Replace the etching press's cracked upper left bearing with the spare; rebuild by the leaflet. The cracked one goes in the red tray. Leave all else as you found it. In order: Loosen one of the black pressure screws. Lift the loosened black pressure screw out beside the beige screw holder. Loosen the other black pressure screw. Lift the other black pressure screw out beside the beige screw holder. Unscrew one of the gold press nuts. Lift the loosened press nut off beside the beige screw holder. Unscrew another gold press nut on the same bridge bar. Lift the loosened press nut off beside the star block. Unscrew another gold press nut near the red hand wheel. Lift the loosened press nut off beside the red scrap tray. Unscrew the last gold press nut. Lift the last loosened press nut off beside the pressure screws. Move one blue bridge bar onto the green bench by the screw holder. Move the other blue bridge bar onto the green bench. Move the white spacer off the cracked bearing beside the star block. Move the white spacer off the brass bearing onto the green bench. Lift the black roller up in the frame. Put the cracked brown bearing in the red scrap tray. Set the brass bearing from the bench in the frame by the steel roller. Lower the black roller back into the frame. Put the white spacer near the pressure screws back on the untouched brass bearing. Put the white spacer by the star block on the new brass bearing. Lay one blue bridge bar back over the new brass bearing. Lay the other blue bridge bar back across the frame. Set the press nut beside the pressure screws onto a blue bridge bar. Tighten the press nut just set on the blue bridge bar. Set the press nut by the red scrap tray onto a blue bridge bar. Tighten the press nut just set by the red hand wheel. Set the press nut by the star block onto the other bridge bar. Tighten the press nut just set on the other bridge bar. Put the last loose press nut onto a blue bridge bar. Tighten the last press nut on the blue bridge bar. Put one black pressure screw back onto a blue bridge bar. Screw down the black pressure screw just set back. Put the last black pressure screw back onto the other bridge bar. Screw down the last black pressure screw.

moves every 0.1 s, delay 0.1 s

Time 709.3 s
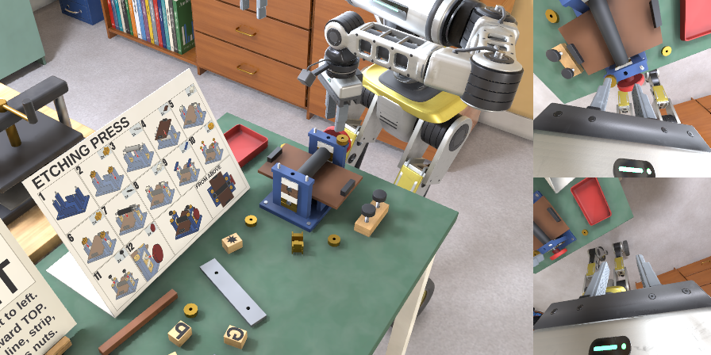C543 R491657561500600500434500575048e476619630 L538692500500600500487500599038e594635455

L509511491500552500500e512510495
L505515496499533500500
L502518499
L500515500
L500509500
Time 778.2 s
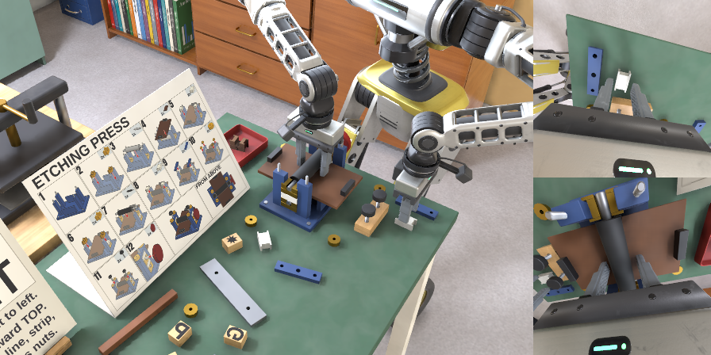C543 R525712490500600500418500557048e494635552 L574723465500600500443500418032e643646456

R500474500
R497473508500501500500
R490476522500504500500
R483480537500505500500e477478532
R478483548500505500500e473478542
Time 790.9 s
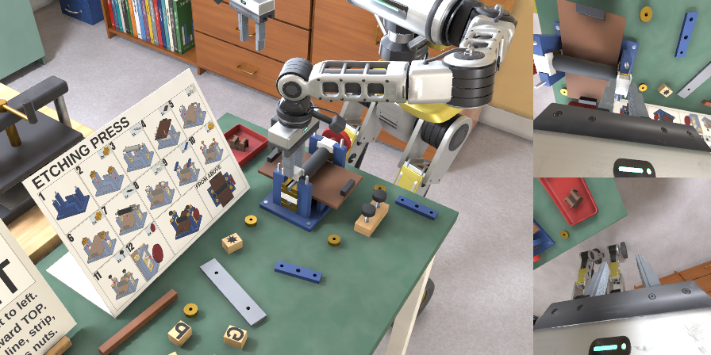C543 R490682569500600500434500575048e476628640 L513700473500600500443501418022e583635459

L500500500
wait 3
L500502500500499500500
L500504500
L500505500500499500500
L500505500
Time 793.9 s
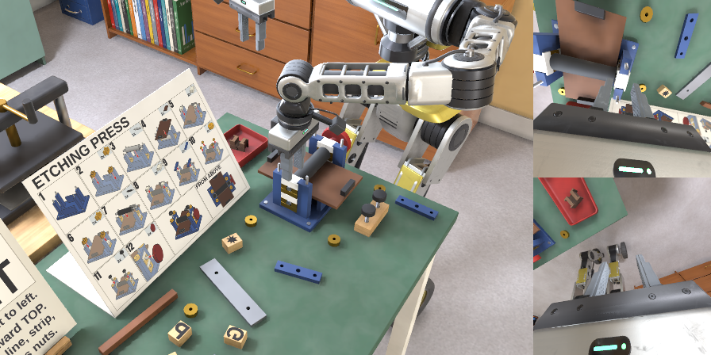C543 R490682569500600500434500575048e476628640 L513698471500600500446500416033e584634459

L502496464500493500500
L503513453500493500500
L504526448500493500500
L503535449500494500500
L503539452500494500500
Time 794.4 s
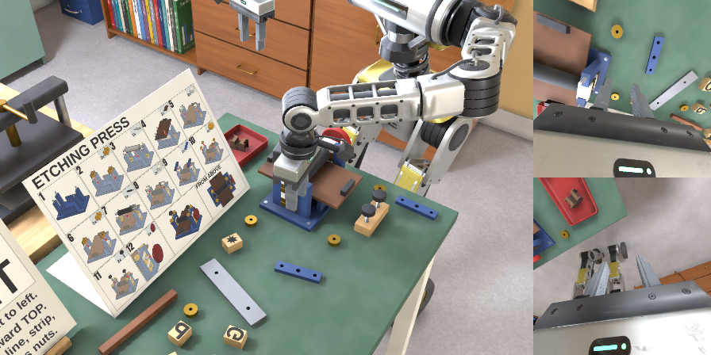C543 R490682569500600500434500575048e476628640 L515705447500600501457501410033e585641457

L503539459499494500500
L502536469499495501500
L501530479499496501500
L500523487499496500500
L499514494499497500500
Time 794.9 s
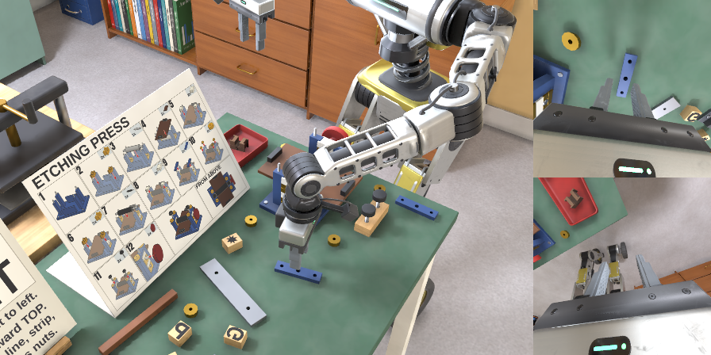C543 R490682569500600500434500575048e476628640 L516723432500600500466501406033e581652458

L499506498
hold
hold
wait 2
L501507500
L501514500500501500500
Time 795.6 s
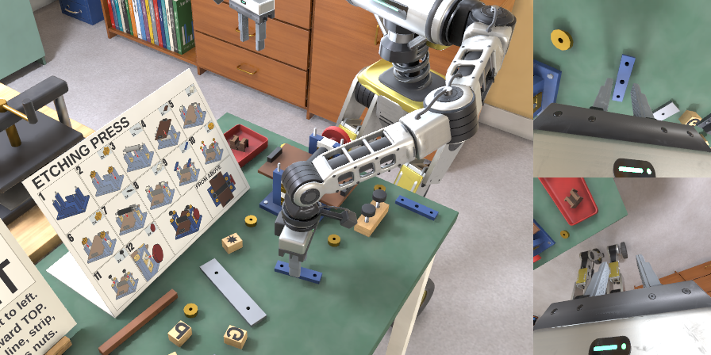C543 R490682569500600500434500575048e476628640 L516725431500600500467500406033e580653459

L501513500
L500507500
L500504500
L500502500500500500467
L500501500
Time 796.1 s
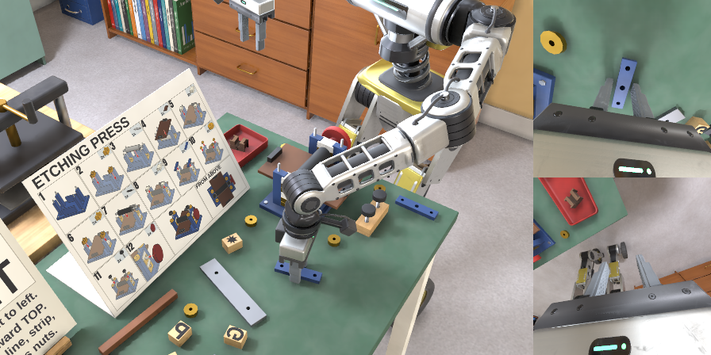C543 R490682569500600500434500575048e476628640 L516730431500600500466500406021e580656459

hold
hold
L500499500
L500494500
L500487502500501500500
L499475510500503500500e507481496
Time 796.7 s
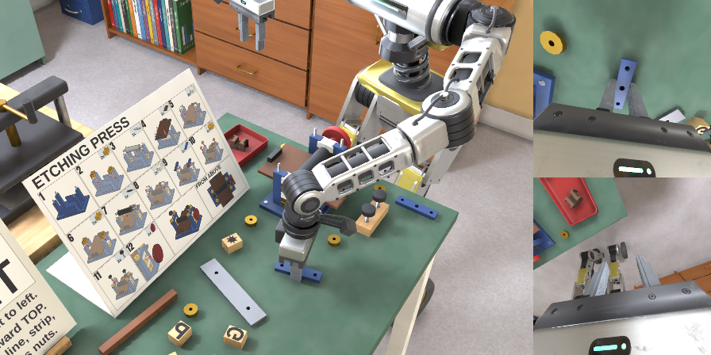C543 R490682569500600500434500575048e476628640 L516728431500600500466500406021e580654459

L498465521500506500500
L498457534500507500500
L497455544501507500500
L497456549501506500500
L496459551501506499500
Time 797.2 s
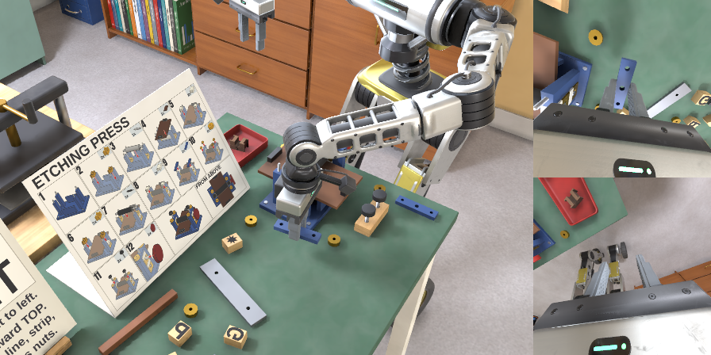C543 R490682569500600500434500575048e476628640 L515708448499600500456500410021e586640457

L497465550500506499500
L497473546500506500500
L498488536501507500500
L498501525501507500500
L499507513
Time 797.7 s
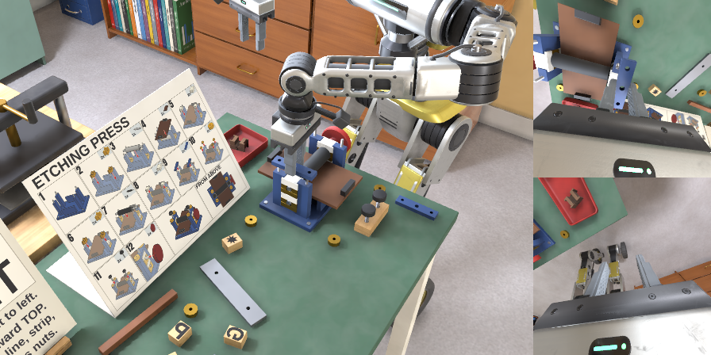C543 R490682569500600500434500575048e476628640 L514695471500600500445500416021e584633459

L499506504
hold
L500501500
hold
hold
L500501499
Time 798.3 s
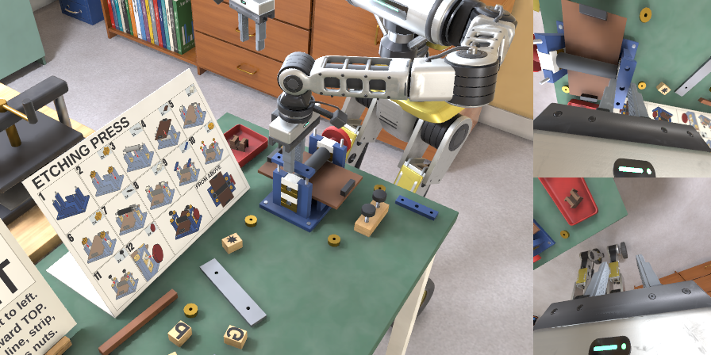C543 R490682569500600500434500575048e476628640 L513697473500600500444500417021e584634459

L500503499
L500505499
L500505500
L500504500
L500503500
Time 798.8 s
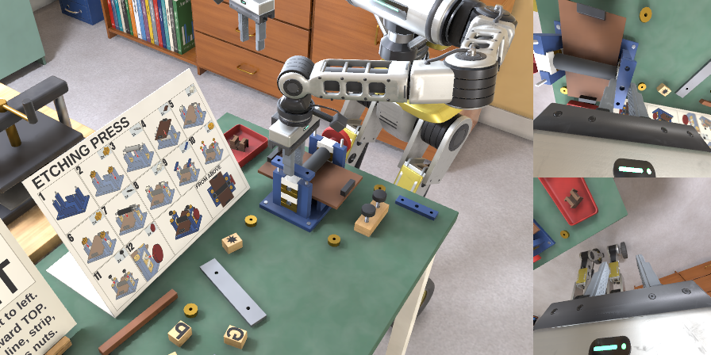C543 R490682569500600500434500575048e476628640 L513699473500600500444500417021e584635459

hold
hold
hold
L500506501
L500511501e497501501
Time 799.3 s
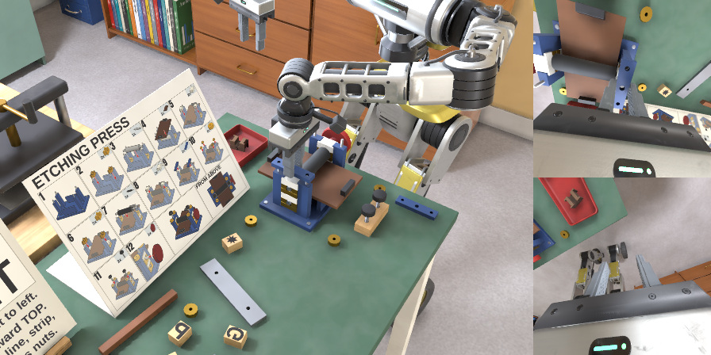C543 R490682569500600500434500575048e476628640 L513701473500600500444500417021e583636458

L500511500
L500505500
L500503500
L500501500
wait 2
L500501500500500500513
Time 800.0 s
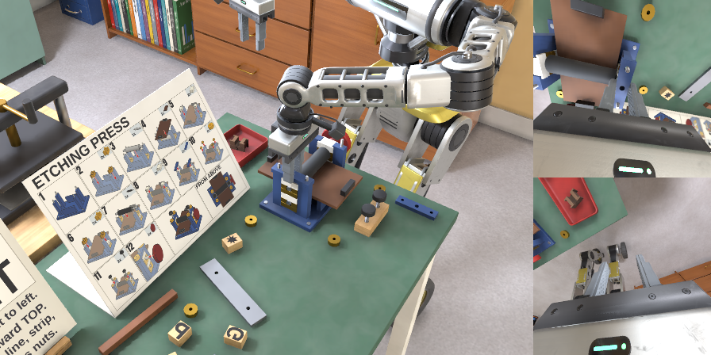C543 R490682569500600500434500575048e476628640 L513704473500600500444500417021e583636459

hold
L500501500
hold
L500498500
L500494500
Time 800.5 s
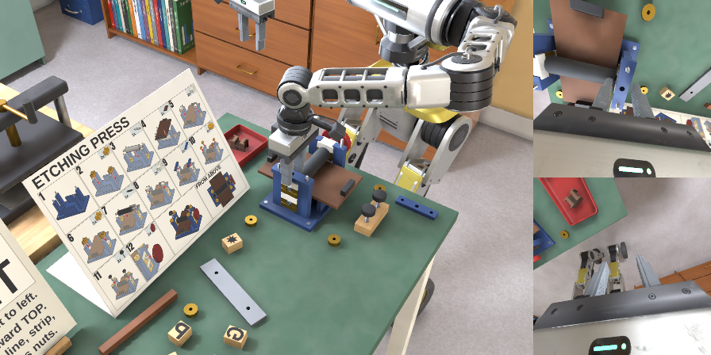C543 R490682569500600500434500575048e476628640 L513704473500600500444500417034e583637459

L500489500
L500486500
L507485500
L521486501
L538493502
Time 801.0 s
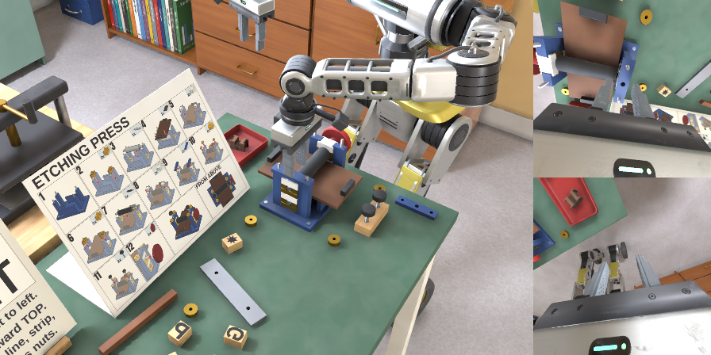C543 R490682569500600500434500575048e476628640 L517697473500600500444500417034e587633457

L553502502
L562511503
L564516503
L563519503
L562523503e559514501
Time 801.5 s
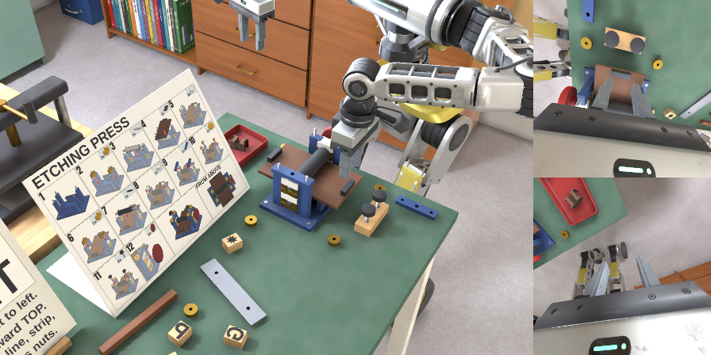C543 R490682569500600500434500575048e476628640 L549702474499600500444499417034e617637452

L561526503e557516507
L558529503
L550530503
L540530503
L527527502500501499500
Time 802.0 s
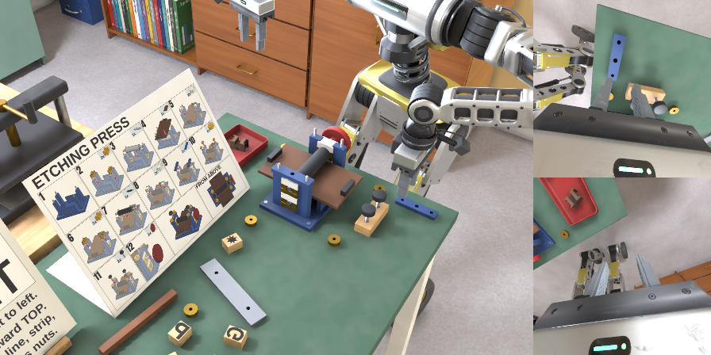C543 R491682569500600500434500575048e476628640 L579719476499600500443500417034e646647458

L515522501
L507515500
hold
hold
hold
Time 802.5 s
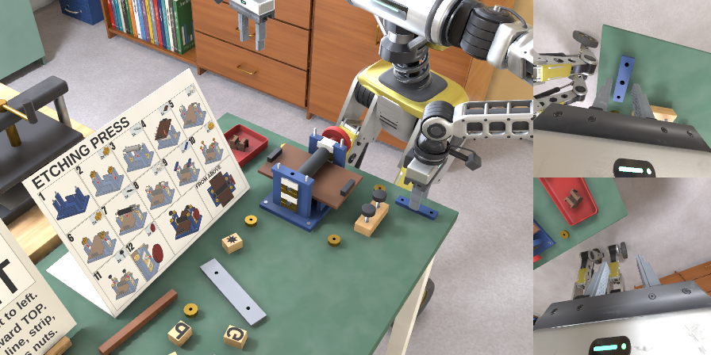C543 R490682569500600500434500575048e476628640 L582724476500600500443500418034e649649459

L499507500500499500500
L499514500
L500513500500499500500
L500507500
L500503499
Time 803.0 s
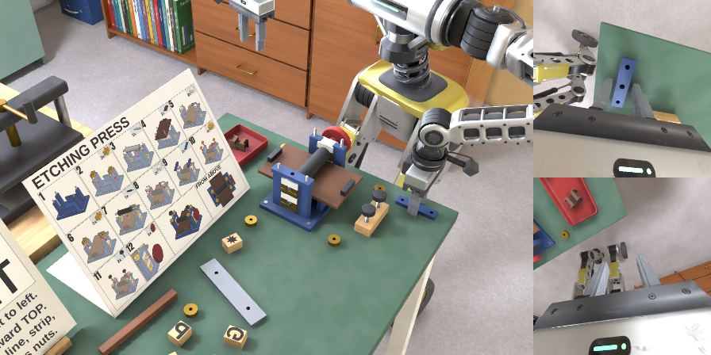C543 R490682569500600500434500575048e476628640 L582729476500600500444500417034e647650458

L500502500500500500466
hold
hold
hold
L500499500
L500494500
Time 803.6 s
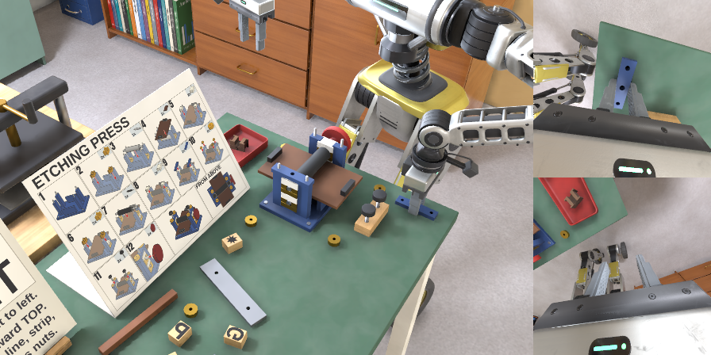C543 R490682569500600500434500575048e476628640 L582730476500600500444500417021e647650458

L499486500
L495473503
L488460506
L476454513e475480489
L465454519e456472484
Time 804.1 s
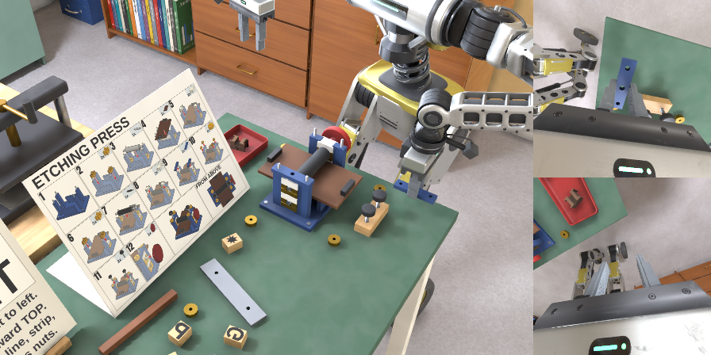C543 R491682569500600500434500575048e476628640 L576713479500600500444500417021e644646457

L456459524e441468485
L452466527
L449472528
L447477528
L449484527e438482509
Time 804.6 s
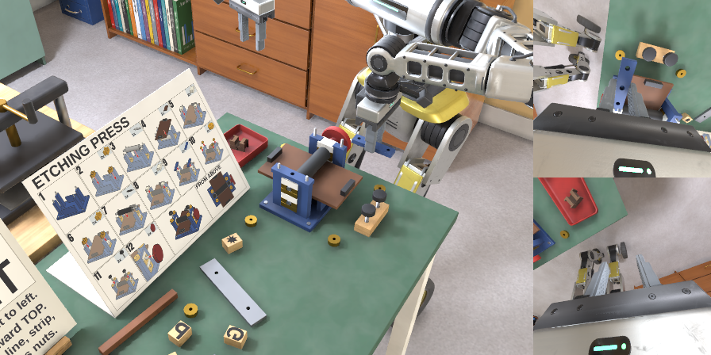C543 R490682569500600500434500575048e476628640 L547694495501600500444500417021e609631453

L455491525e446487513
L465500519e460495511
L476508513
L487510506
L496507501
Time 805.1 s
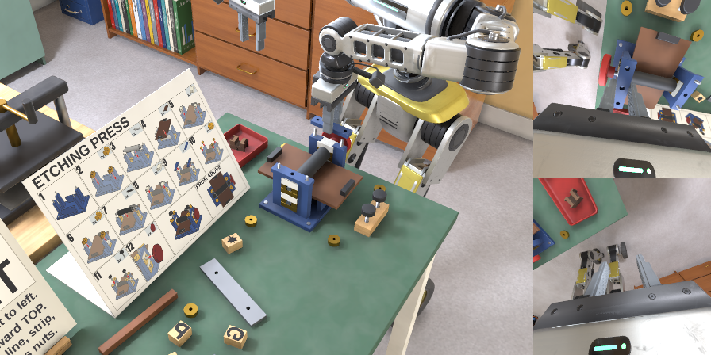C543 R490682569500600500434500575048e476628640 L533696503500600500444500417021e589628458

L500503499
hold
L500500500
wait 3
L500502500500501500500
L501504500
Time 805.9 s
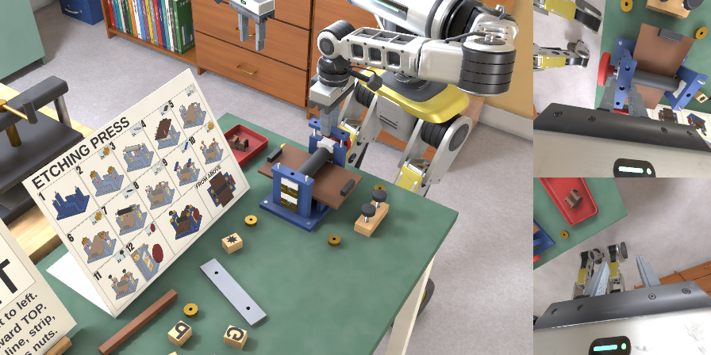C543 R490682569500600500434500575048e476628640 L533697503500600500444500417021e589629458

L501505500
L500504500
L500504500
L500503500
L500502500
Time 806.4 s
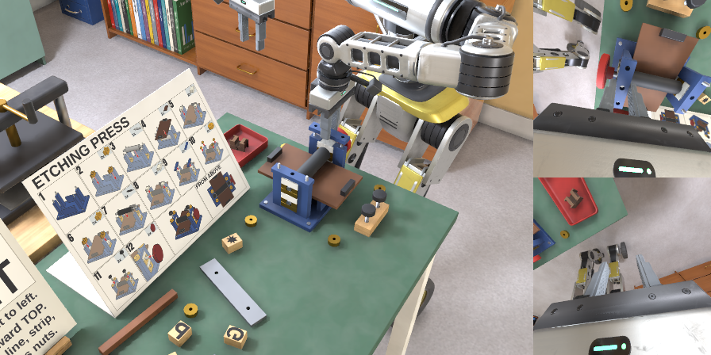C543 R490682569500600500434500575048e476628640 L534700503500600500443500418021e588630458

hold
hold
hold
L500505500
L500511500
L500511500
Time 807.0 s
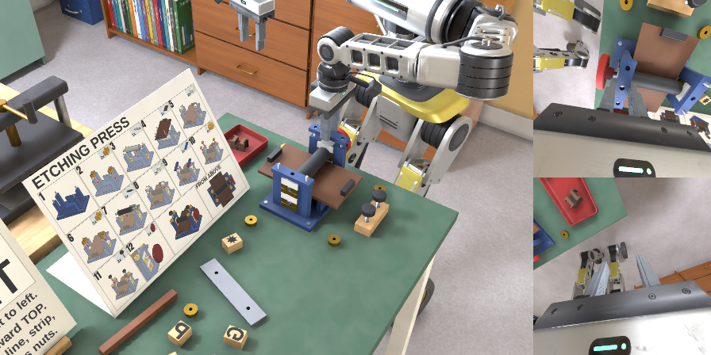C543 R490682569500600500434500575048e476628640 L534701503500600500443500418021e588631458

L500506500
hold
hold
L500502500500500500513
hold
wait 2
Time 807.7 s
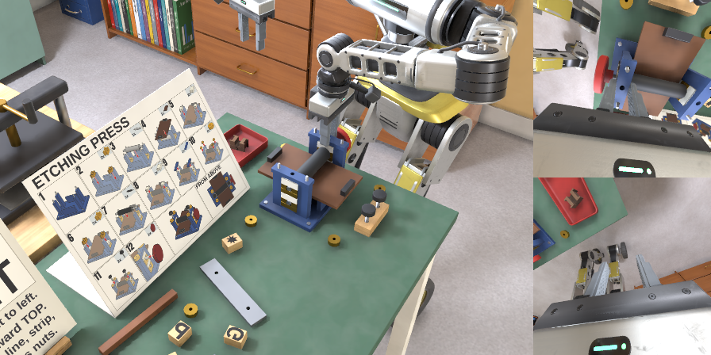C543 R491682569500600500434500575048e476628640 L533704503500600500443500418021e587632458

hold
hold
L500499500
L500495500
L500491500
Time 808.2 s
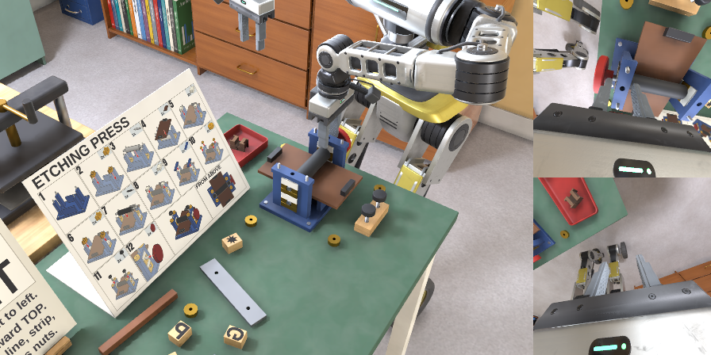C543 R490682569500600500434500575048e476628640 L533703503500600500443500418034e588632458

L500488500
L501485500500501500504
L507484497500507500500
L516487493500513500500
L530495486500516500500
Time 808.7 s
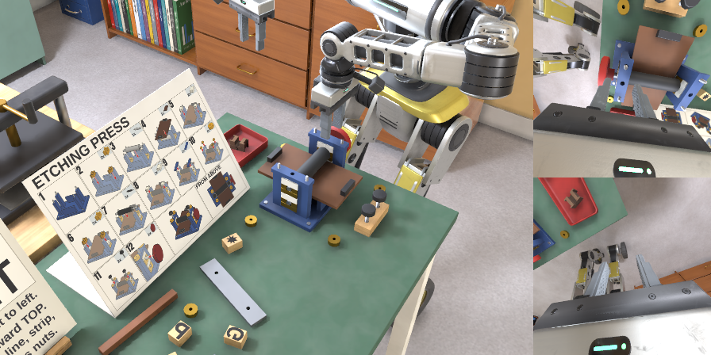C543 R490682569500600500434500575048e476628640 L538696500500600500433500426038e593629457

L541505480500517500500e547507488
L545518479500516499500e549512490
L542528481500515499500
L534536485500514500500
L525539488500512500500
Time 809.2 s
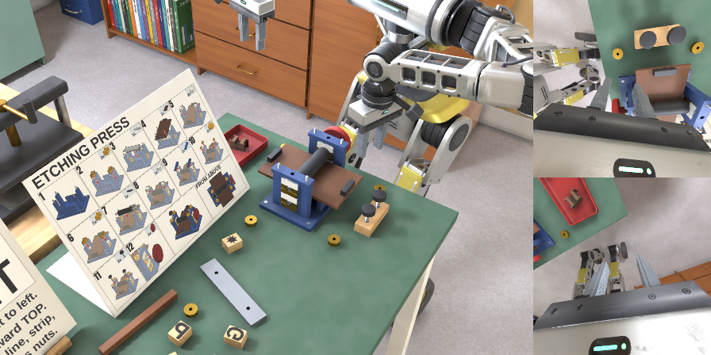C543 R491682569500600500434500575048e476628640 L560709490500600500415500448038e617638452

L516538493500509499500
L509533496500507499500
L504525498500505500500
L502517499500503500500
L500509500
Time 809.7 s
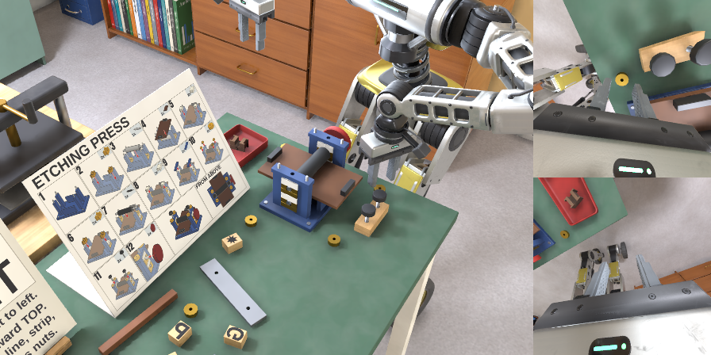C543 R490682569500600500434500575048e476628640 L563723489501600500410501457038e621646451

Le496497500
L500500500
hold
L500501500
L500508500
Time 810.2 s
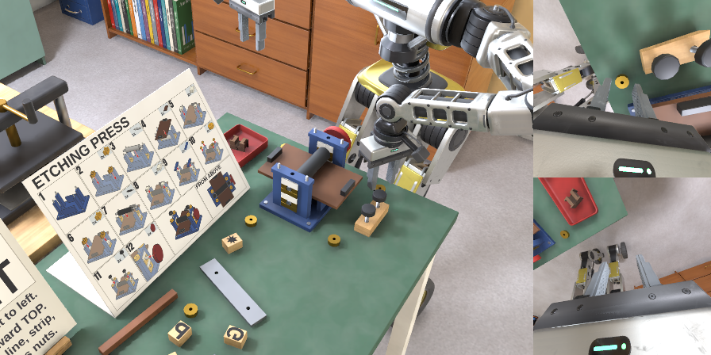C543 R490682569500600500434500575048e476628640 L563724489500600500410500457038e620645451

L501515500
L501514499
L500509500
hold
L500501500500500500462
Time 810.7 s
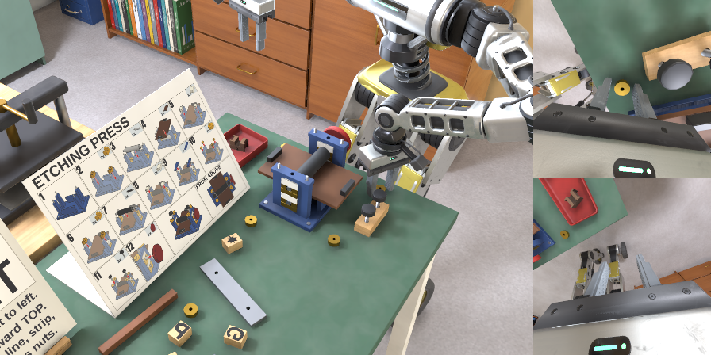C543 R490682569500600500434500575048e476628640 L563729489501600500410501457038e619648451

hold
hold
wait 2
L500496500
L499489500500497500500
L498478501499480500500
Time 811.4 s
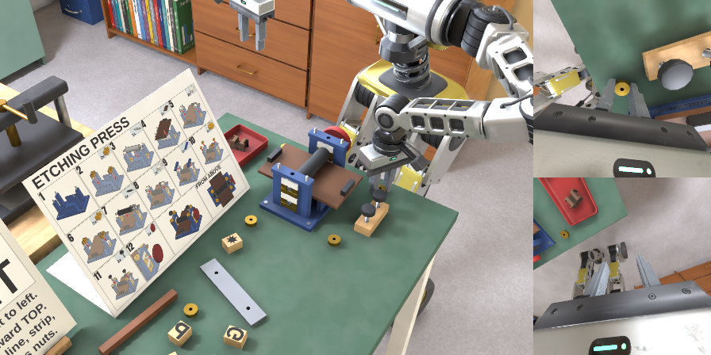C543 R490682569500600500434500575048e476628640 L563728489501600500410501457024e619647451

L497469502500461500500
L493465503500451500500e499484501
L490465504500448500500
L486467505500447500500
L484470506500446500500
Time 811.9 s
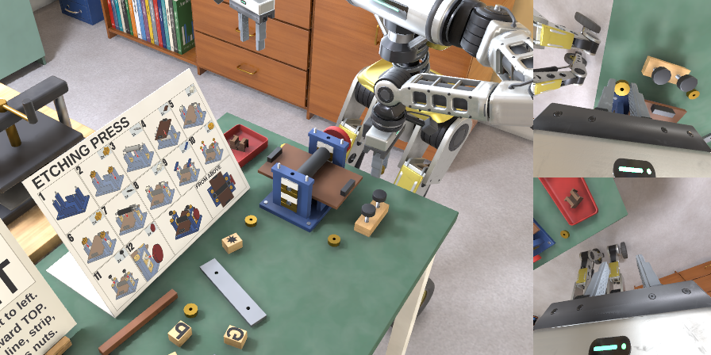C543 R490682569500600500434500575048e476628640 L560711490500600500467500406024e618640451

L482473507500446500500e482482502
L481476508500447500500e478482504
L481480508500447500500e479484504
L481483507500446500500e479485505
L481487507500446500500e481486505
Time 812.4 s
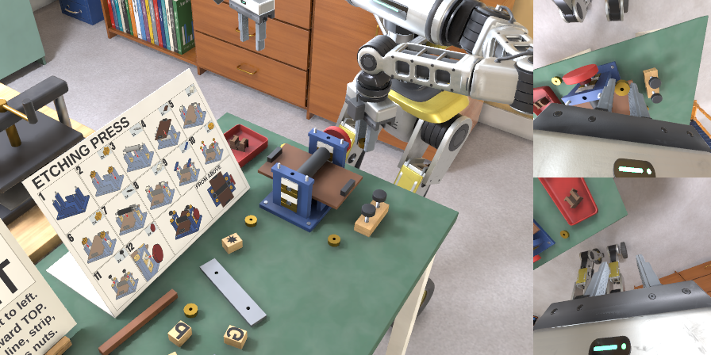C543 R490682569500600500434500575048e476628640 L550698494500600500562500422024e607631453

L483490507501447500500e482488506
L485494506501447500500e486489505
L488498505500446500500
L492503504500446500500
L494506502500450500500
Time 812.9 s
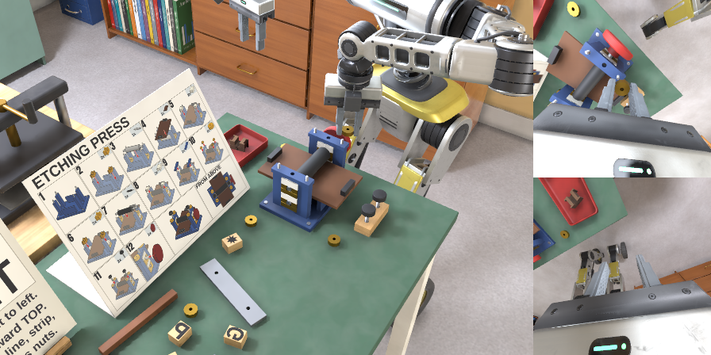C543 R490682569500600500434500575048e476628640 L542694498500600500599500511024e599626456

L497506500500469500500
L499505500500489500500
hold
hold
hold
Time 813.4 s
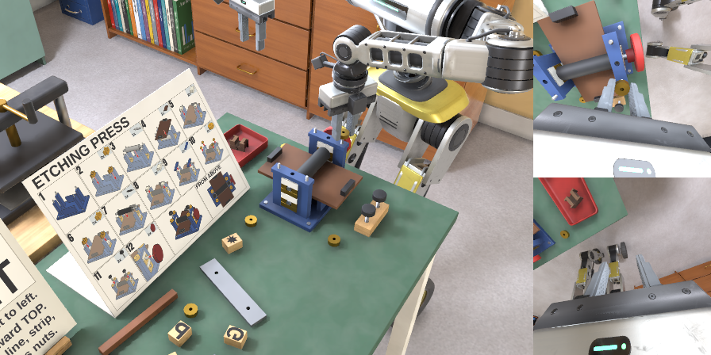C543 R490682569500600500434500575048e476628640 L541697498500600500588500547024e598626456

L500501500
L500503500499500500500
L500505500
L500506500
L500507500
L500507500
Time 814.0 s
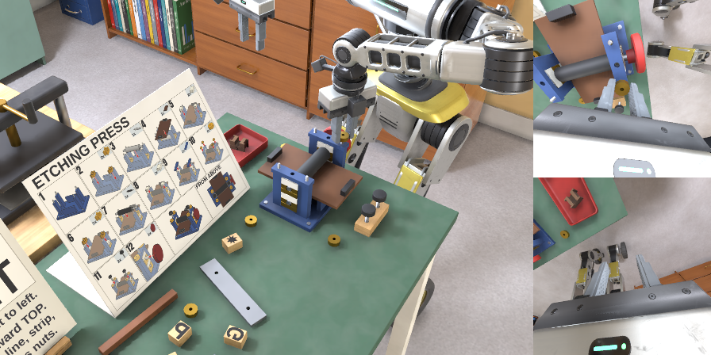C543 R490682569500600500434500575048e476628640 L541700498500600500588500547024e597627456

L500505500
hold
hold
L500502500500524500500
L501502500500548500500e500504499
L500502500500557500500
